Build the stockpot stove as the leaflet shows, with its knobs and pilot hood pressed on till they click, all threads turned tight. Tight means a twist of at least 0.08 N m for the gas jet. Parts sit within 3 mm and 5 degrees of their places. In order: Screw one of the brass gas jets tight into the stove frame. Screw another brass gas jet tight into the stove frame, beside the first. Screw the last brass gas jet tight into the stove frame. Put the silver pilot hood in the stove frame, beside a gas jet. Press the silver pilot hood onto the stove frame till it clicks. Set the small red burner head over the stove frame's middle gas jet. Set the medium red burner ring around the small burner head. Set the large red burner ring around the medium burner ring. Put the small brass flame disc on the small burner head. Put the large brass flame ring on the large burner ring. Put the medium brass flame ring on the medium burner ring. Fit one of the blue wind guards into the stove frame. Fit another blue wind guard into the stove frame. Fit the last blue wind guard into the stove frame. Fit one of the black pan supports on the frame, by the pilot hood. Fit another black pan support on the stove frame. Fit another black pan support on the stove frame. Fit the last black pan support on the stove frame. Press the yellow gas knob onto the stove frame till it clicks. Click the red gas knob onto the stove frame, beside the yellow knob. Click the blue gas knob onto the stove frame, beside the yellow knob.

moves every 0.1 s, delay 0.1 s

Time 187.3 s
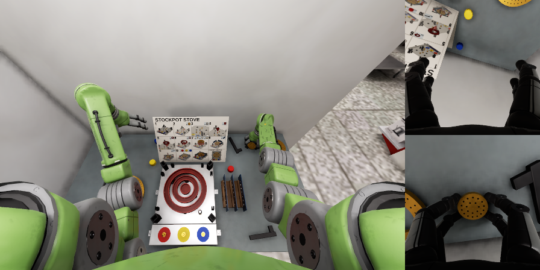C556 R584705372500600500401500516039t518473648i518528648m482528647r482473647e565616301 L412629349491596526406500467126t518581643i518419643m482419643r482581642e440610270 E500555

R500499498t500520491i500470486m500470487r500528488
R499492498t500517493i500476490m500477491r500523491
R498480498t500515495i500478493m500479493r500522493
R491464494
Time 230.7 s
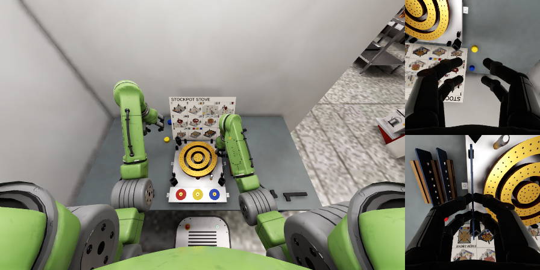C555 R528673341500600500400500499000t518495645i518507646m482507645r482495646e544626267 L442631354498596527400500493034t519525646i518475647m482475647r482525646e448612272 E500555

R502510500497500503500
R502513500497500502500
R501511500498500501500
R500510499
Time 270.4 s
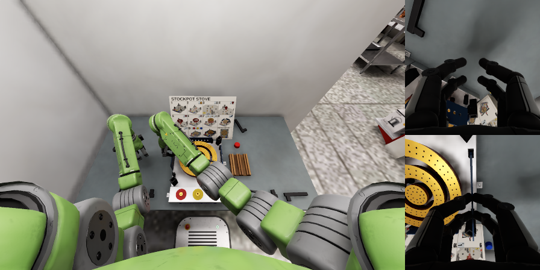C555 R458671341500600500400500500000t519494645i518506646m482506646r482494646e511616285 L416672340500600500444500583020t519518646i518482647m482482647r482518647e441629270 E500555

R502508491499500500500
R502511492498500500500
R501510497
R501510499
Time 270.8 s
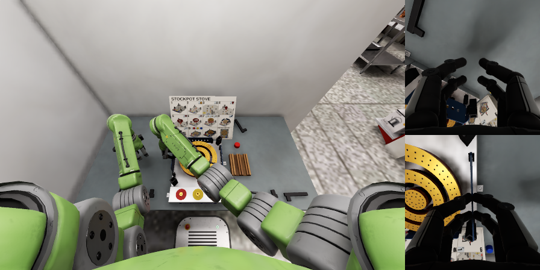C555 R459675339501600499400501499000t519494645i518506646m482506646r482494646e511617284 L416672340500600500443500582020t519518646i518482647m482482647r482518647e441629270 E500555

R501508500
R501505501t499529480m500456463r500543466
R501501502
R501500501502500501500
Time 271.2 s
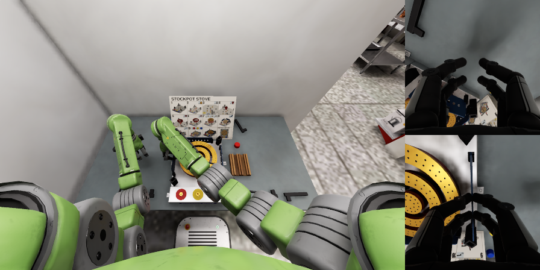C556 R459679339501600498400501500000t519494645i518506646m482506646r482494646e511618284 L416672340500600500443500582020t519518646i518482647m482482647r482518647e441629270 E500555

R502501499503500501500
R502502498504500500500
R501502497
R501501498502500500500
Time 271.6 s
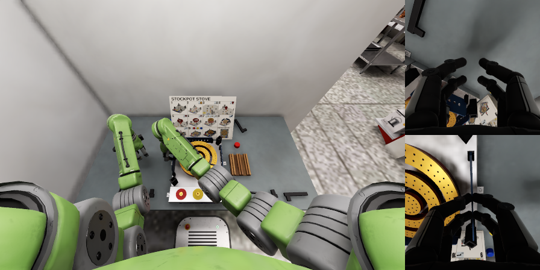C555 R459680339500600500400500500000t518494645i518506646m482506646r482494646e512620283 L416672340500600500443500582020t519518646i518482647m482482647r482518647e441629270 E500555

hold
hold
R501498499
R501499499
R501506499
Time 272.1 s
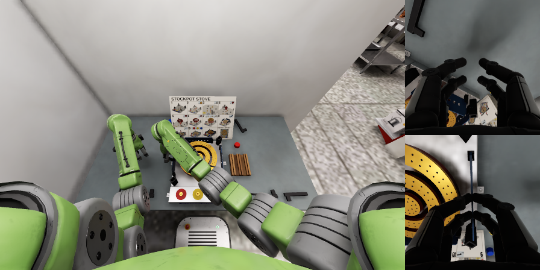C555 R459680339500600502400500500000t518494645i518506646m482506646r482494646e512620282 L416672340500600500443500582020t519518646i518482647m482482647r482518647e441629270 E500555

R501513499
R501515499
R501511499
R501506499
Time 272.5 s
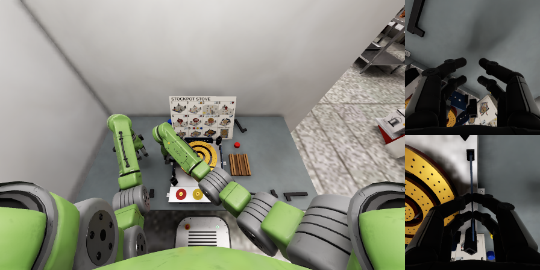C555 R459685339500600502400500500000t518494645i518506646m482506646r482494646e512621282 L416672340500600500443500582020t519518646i518482647m482482647r482518647e441629270 E500555

hold
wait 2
R501501499t500523485i500466476m500464474r500535476
Rt500508496i500487494m500486493r500513494
Rt500499500i500500501m500500501r500500501
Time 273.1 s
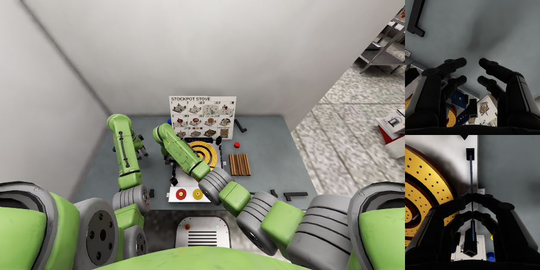C555 R458686339500600502400500500000t518494645i518506646m482506646r482494646e512621282 L416672340500600500443500582020t519518646i518482647m482482647r482518647e441629270 E500555

Rt500499500i500501500m500501500r500499500
Rt500499500i500501500m500501500r500499500
Rt500498500i500502499m500502499r500499499
Ri500502499m500502499r500498499
Rt500498499i500502499m500502499
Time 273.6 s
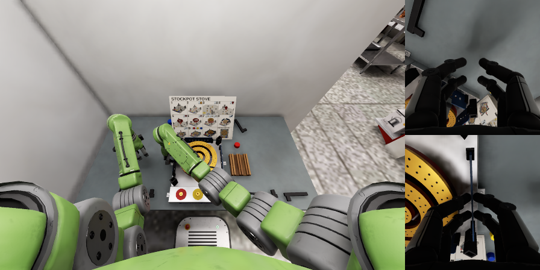C555 R458686339500600502400500500001t518491646i518508646m482508647r482491647e512622282 L416672340500600500443500582020t519518646i518482647m482482647r482518647e441629270 E500555

Rt500500499i500501500m500501500
Rt500499500i500502500m500503500r500498500
R501497499t500499501i500502501 L502497500501499500500
R501487499t500498502i500502501r500498501 L508488503502493500500
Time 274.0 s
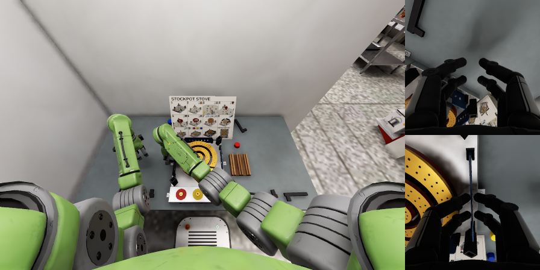C555 R458686339500600502400500500005t518489645i518510646m482511646r482489646e512622282 L416672340500600500443500582020t519518646i518482647m482482647r482518647e441629270 E500555

R504477500500501500500i500502501m500501501 L516476507504485500500
R518471504500504500500 L525462511507475500500
R535473509500508500500 L532452514509468499500
R552483514500513500500 L535446516509464497500
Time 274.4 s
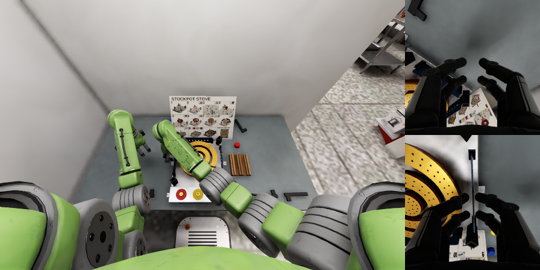C556 R461679340500600502400500502009t518487647i518512647m482513647r482487647e514621282 L422664343500600506428496569020t519518646i518482647m482482647r482518647e444625269 E500555

R563493517500515500500 L536446517509463496500
R567499519499516500500 L535447517510464494500
R567499519499517500500 L533449516510466493500
R566500519500517500500 L526459512508472493500
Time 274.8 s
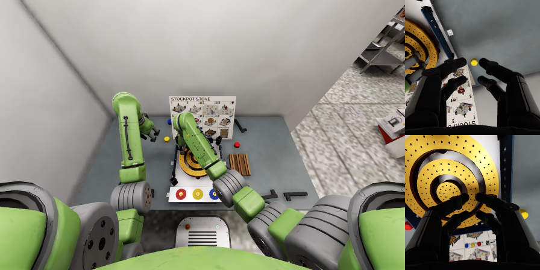C555 R484674347500600502402499521009t518487647i518513647m482513647r482487647e525624281 L435642351498598519403493524020t519518646i518482647m482482647r482518647e447614271 E500555

R566500518500516499500 L519470508506479495500e505486506
R566499518500516499500 L510484504503489497500e503494504
R566499519500517499500 L504493501e501498503
R567501518500517500500 Le500500501
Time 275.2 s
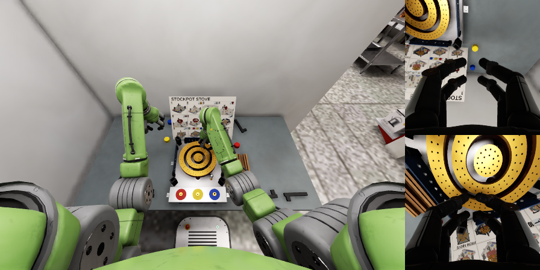C555 R511675355500600501410499544009t518487647i518513647m482513647r482487647e536626282 L443629355498596527400500493020t519518646i518482647m482482647r482518647e449609272 E500555

R567500516500517500500
R567499509500517499500
R567499501500518499500
R566499488500518499500
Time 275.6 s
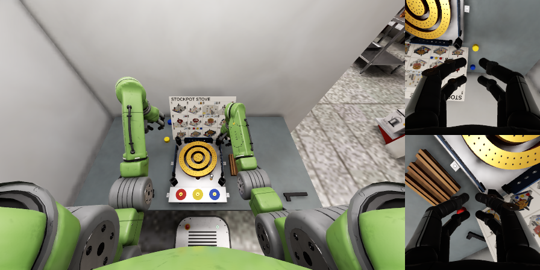C556 R539675361499600501424499565009t518487647i518513647m482513647r482487647e546626284 L443629355498596527400500493020t519518646i518482647m482482647r482518647e449608272 E500555

R564499477500518500500
R561499467500518500500
R558499463499519499500
R557500462499519499500
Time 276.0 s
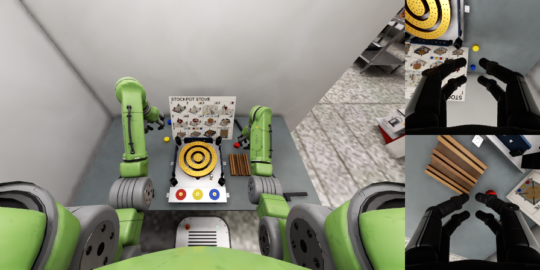C556 R566675354499600501443498582009t518487647i518513647m482513647r482487647e554628278 L443629355498596527400500493020t519518646i518482647m482482647r482518647e448608272 E500555

R557500463499518499500
R557500462499518499500e512500483
R557500462499518499500e512499486
R557502462499518499500e513499488
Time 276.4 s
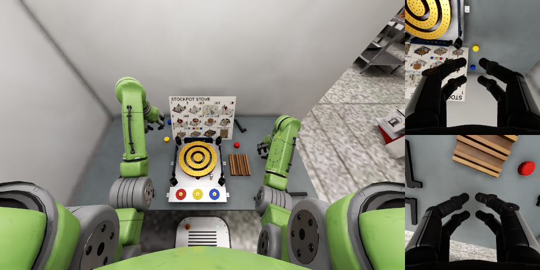C555 R589675339499600501467499594009t518487647i518513647m482513647r482487647e560630269 L443629355498596527400500493020t519518646i518482647m482482647r482518647e448609272 E500555

R556506463499518500500e514502491
R548519468499515499500e512504493
R536533475499512499500e508510494 Le500500501
R520538486
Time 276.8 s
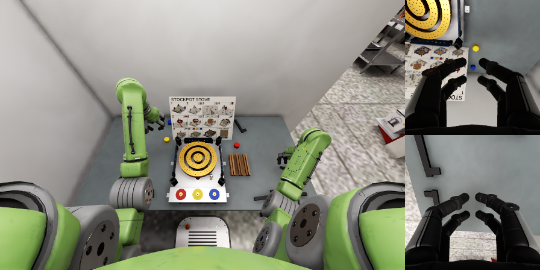C555 R612679324499600500491500600009t518487647i518513647m482513647r482487647e565631265 L443629356498596527400500493020t519518646i518482647m482482647r482518647e448609272 E500555

R507533496500502499500
R499519500
R498507500
hold
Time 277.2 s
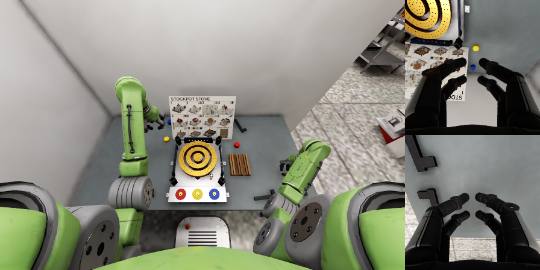C555 R617691321499600499496501600010t518487647i518513647m482513647r482487647e566634263 L443628356498596527400500493020t519518646i518482647m482482647r482518647e448608272 E500555

hold
hold
hold
B497497500
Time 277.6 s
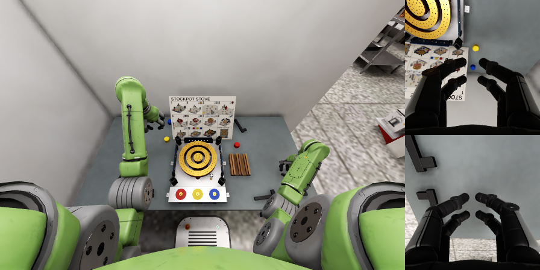C555 R617691321500600500496500600010t518487647i518513647m482513647r482487647e566634263 L443628356498596527400500493020t519518646i518482647m482482647r482518647e448608272 E500555

B488490500
B477479500
B466469500
B460462499
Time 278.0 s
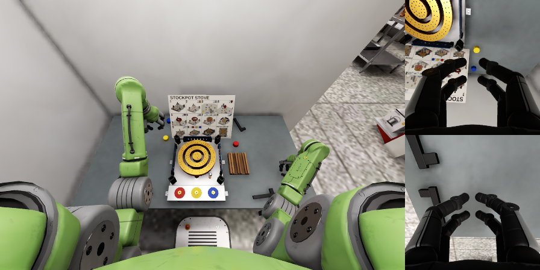C556 R618691319501600499496501600010t518487647i518513647m482513647r482487647e568634260 L444629354499596527400500493020t519518646i518482647m482482647r482518647e451607269 E500555

R505500495 B457460499
B460463499
B468471500
B480481500
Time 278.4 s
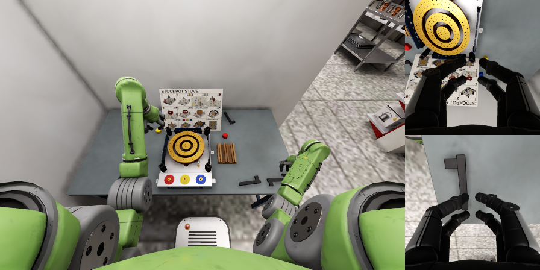C555 R616691321500600500496500600010t518487647i518513647m482513647r482487647e564634265 L443627356498596528400499493020t519518646i518482647m482482647r482518647e447608274 E500555

hold
hold
hold
hold
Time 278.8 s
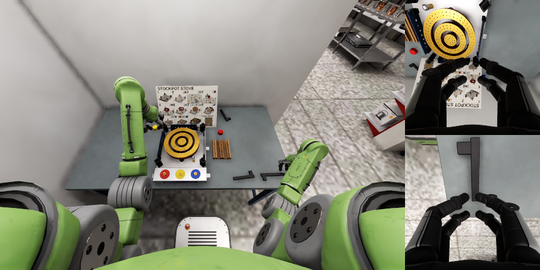C555 R616691322500600500496500600010t518487647i518513647m482513647r482487647e564634264 L442628356498596527400500493020t519518646i518482647m482482647r482518647e447608274 E500555

hold
hold
hold
hold
